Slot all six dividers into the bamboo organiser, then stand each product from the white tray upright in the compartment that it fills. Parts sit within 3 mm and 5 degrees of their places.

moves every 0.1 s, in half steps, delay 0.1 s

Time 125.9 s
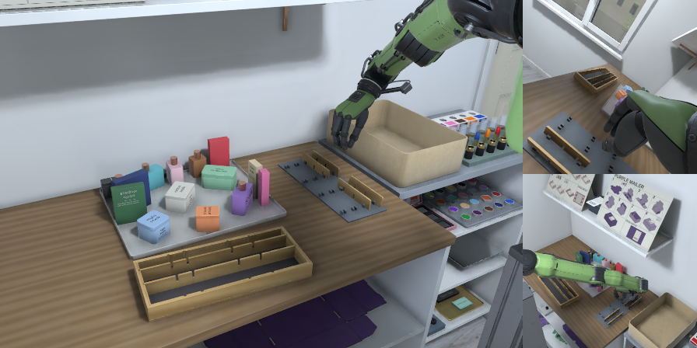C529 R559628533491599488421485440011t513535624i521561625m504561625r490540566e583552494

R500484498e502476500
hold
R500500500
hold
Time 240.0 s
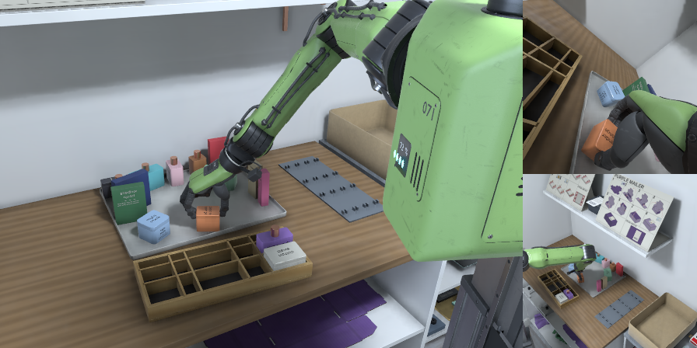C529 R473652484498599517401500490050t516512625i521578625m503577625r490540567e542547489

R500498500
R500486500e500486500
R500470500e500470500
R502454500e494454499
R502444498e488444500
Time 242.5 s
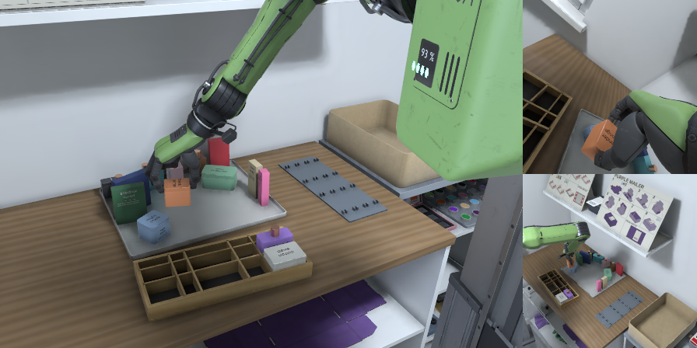C529 R456626467496598517403500475050t516512625i520578625m503577625r490540567e524521483

B500500552
B500500537
R502500502 B500500519
hold
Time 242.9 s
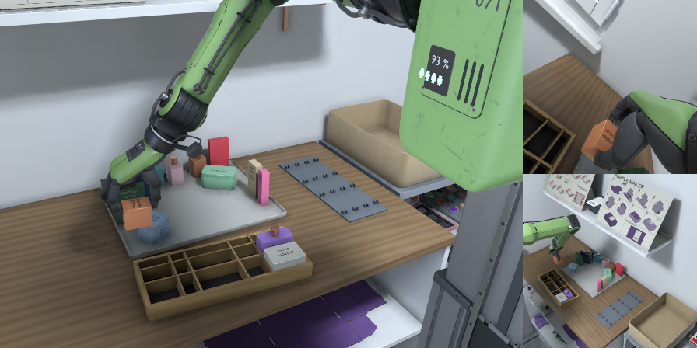C529 R441626448493598516408500460050t516512625i520578625m503577625r490540567e506521474

R503500504
hold
hold
hold
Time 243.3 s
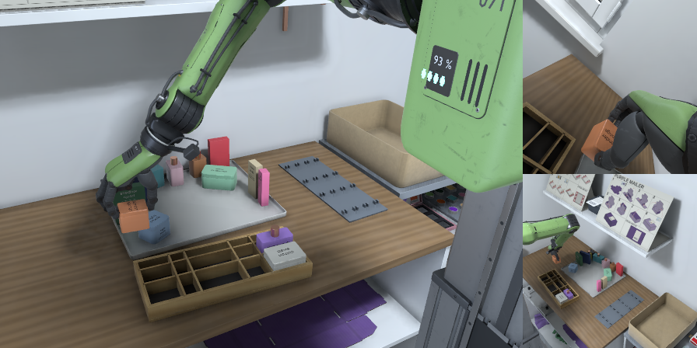C529 R441626447493598516409500460050t516512625i520578625m503577625r490540567e505521473

R507502495500508500500
R518504490500518500500
R536506487502532502500
R550506484502542502500
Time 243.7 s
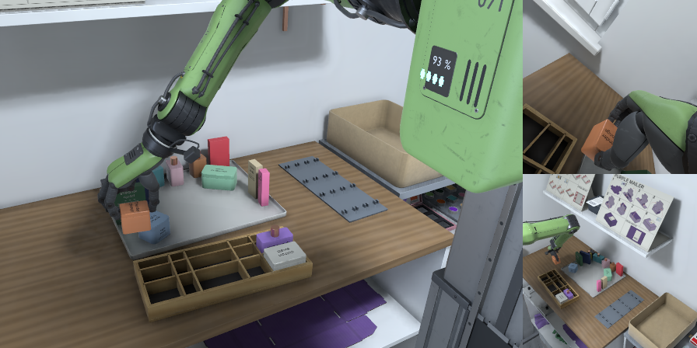C529 R442627446494598516406500465050t516512625i520578625m503577625r490540567e506522474

R564504483500550502500
R573504488500554502500
R580502492500554500500
R585500496500556500500
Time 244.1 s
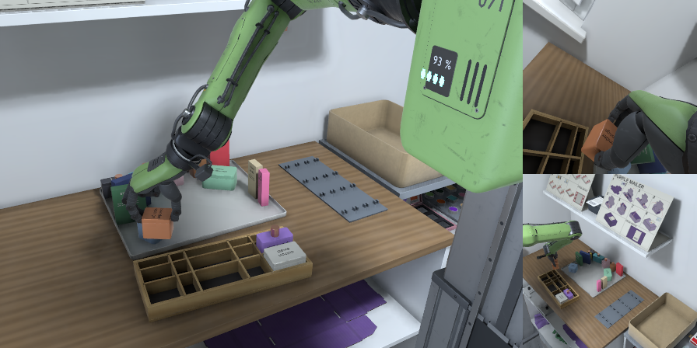C529 R455628443499598518400499500050t516512625i520578625m503577625r490540567e515529476

R587500497500556500500
R585502498500556500500
R584502500500556498500
R581502498500556498500
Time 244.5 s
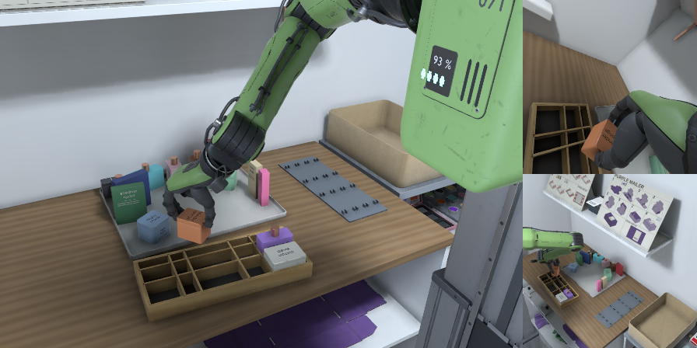C529 R473628443506598516408499539050t516512625i520578625m503577625r490540567e528539476

R575502498500556500500
R572502494500556500500
R568502493502554498500
R562502492502548498500
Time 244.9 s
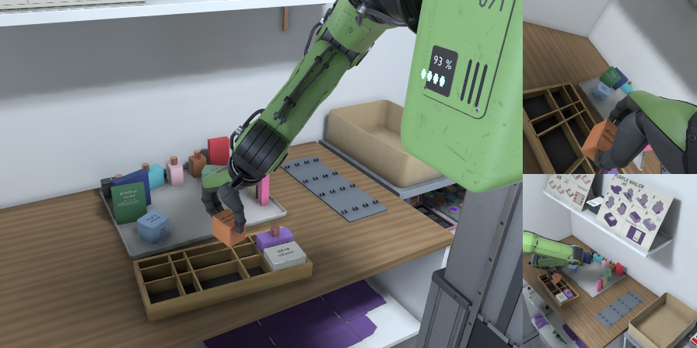C529 R489628442512599512432500573050t516512625i520578625m503577625r490540567e542550472

R547500491502536500500
R531500494502524500500
R516500497
R506500497500504498500
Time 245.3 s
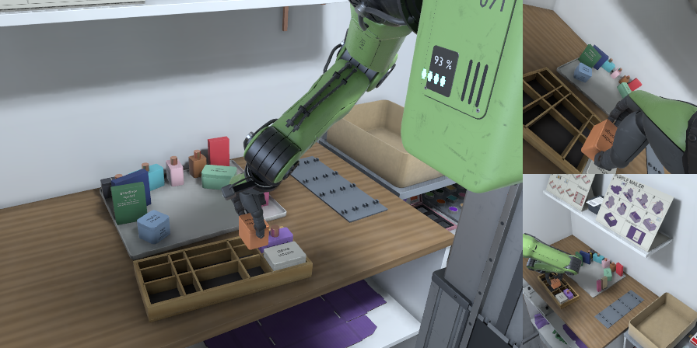C529 R500628441516598509455499589050t516512625i520578625m503577625r490540567e550557467

hold
hold
hold
hold
R498500500
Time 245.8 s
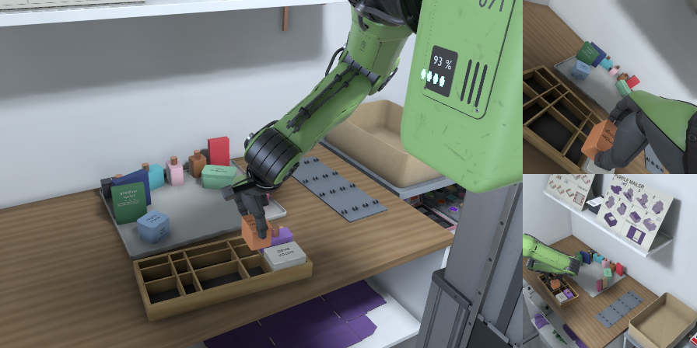C529 R500628440516598509456499590050t516512625i520578625m503577625r490540567e551558466

R498500500500500500500
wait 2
R500504500
R500516500e498516502
R500534500e500532500
R500548500e502544500
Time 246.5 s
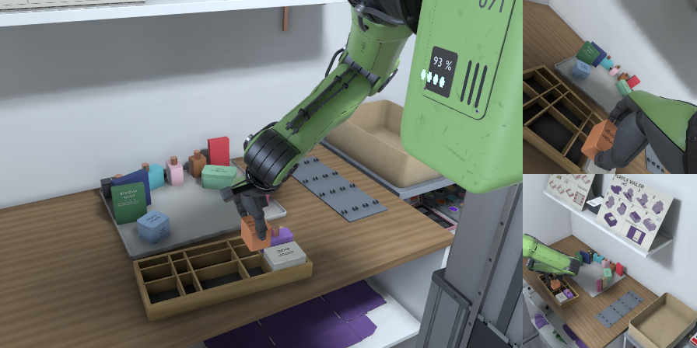C529 R500630441516598508456499590050t516512625i520578625m503577625r490540567e551559466

R500552498e502548498
R502548498e502548500
R502536498e498542502
R502520500e497524505
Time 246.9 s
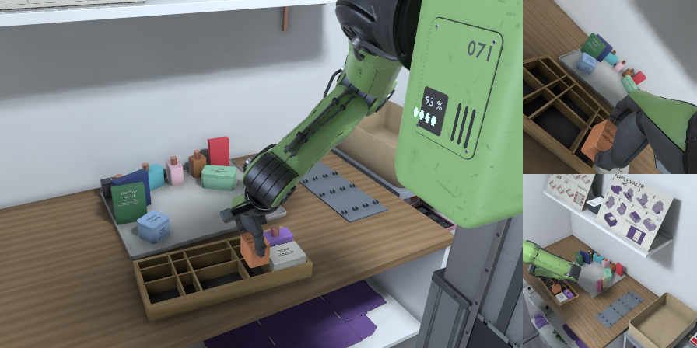C529 R500640441517598508456500590050t516512625i520578625m503577625r490540567e551569466

R500506500
hold
hold
hold
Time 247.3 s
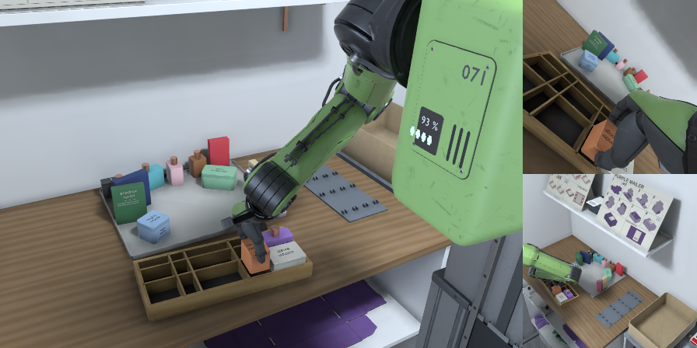C529 R500643441516598509456499590050t516512625i520578625m503577625r490540567e551573466

R502502500
R502504502
hold
hold
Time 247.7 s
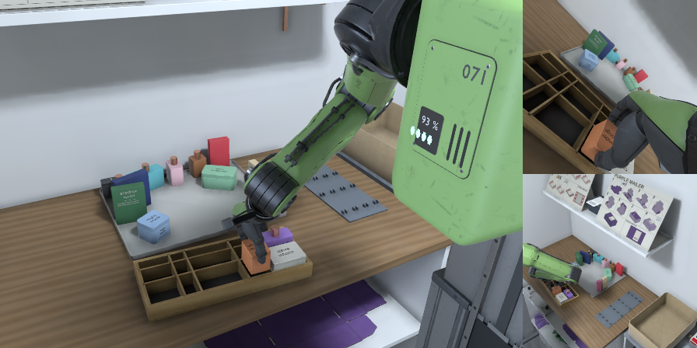C529 R501643441516598508456500590050t516512625i520578625m503577625r490540567e551572466

hold
hold
hold
R500500498
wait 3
R502504500
R502512500e500510502
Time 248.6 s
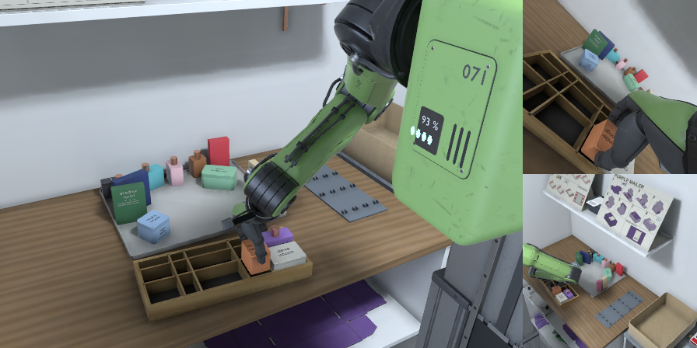C529 R500643441516598508456500590050t516512625i520578625m503577625r490540567e551573466

R500516500e500516502
R500512498e500512502
hold
hold
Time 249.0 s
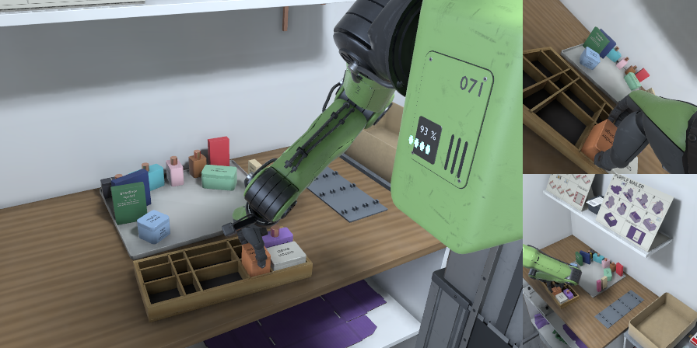C529 R501646441516598508456500590050t516512625i520578625m503577625r490540567e551575466

R500498500500500500500
hold
R500500500
R500506500
R500520500e500518500
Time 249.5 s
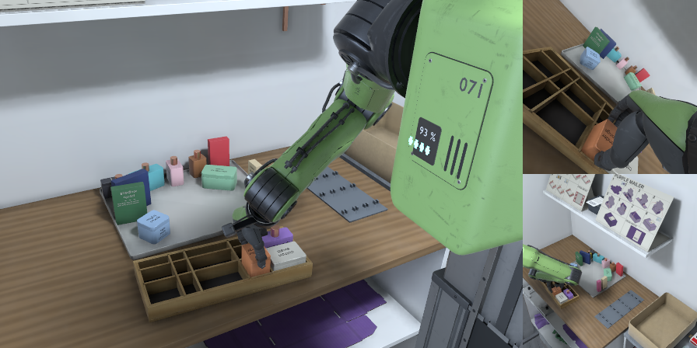C529 R501646441516598508456500590050t516512625i520578625m503577625r490540567e551575466

R500530498e500532502
R502530498e500534502
R500518500e500518502
R500506500
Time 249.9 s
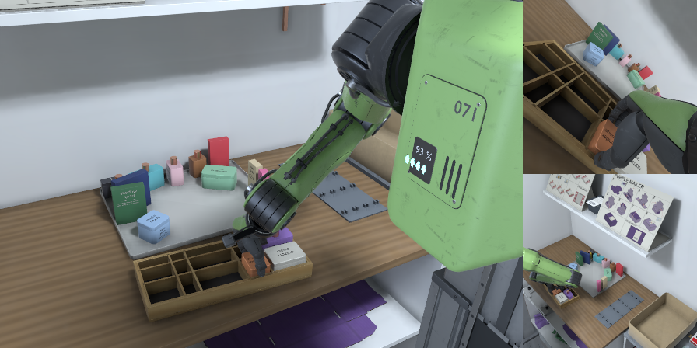C529 R501652441516598508456500590050t516512625i520578625m503577625r490540567e551580466

hold
hold
Rt499496500i500504500m500503500
Rt498491499i500507500m500505500
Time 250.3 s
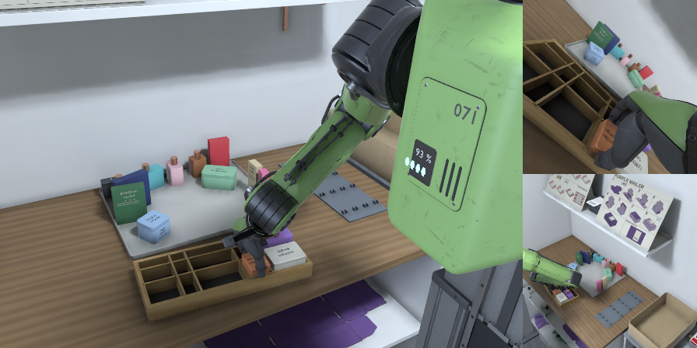C529 R501652441516598508456500590050t516512625i520578625m503577625r490540567e551581466

Rt498488499i499507500m500506500
Ri500507500m500505500
Rt500501500i500503500m500505500
Rt501506500i501501500m501503500
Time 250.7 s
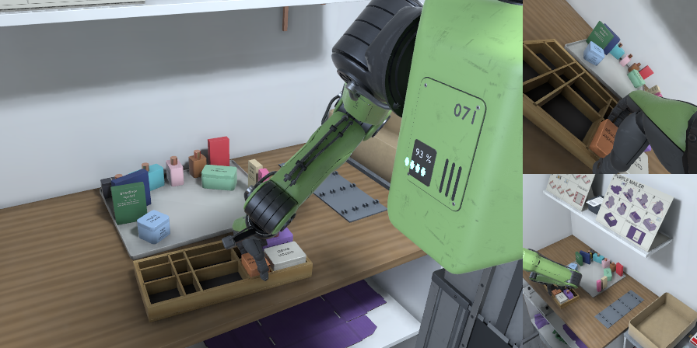C529 R501652441516598508456500590069t514501624i520586625m503584625r490540567e551581466

Rt501507500m501501500
Rt500505500
Ri500499500
hold
hold
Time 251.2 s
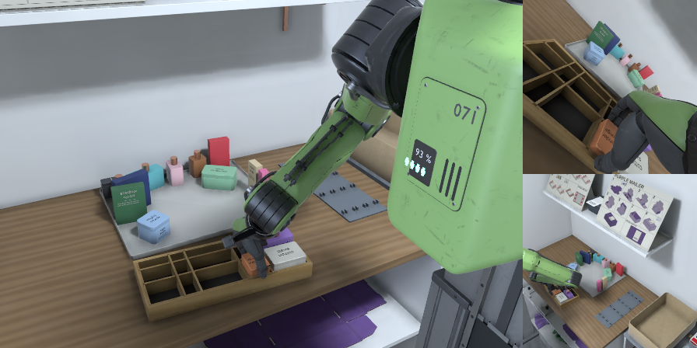C529 R501652441516598508456500590062t515509624i521586625m504586625r490540567e551581466

R500496500
R500482500e500482502
R500468500e500466500
R500462500e500460500
R500472500e500470500
